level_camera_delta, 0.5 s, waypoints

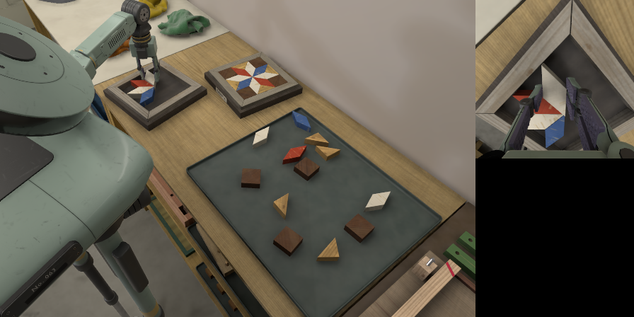R -332 826 1122, 0 100 0, 100 0 2, 38. Base. Camera 882, 0 76 65, 100 1 0

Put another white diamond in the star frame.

R500507500500500500462 B500500500
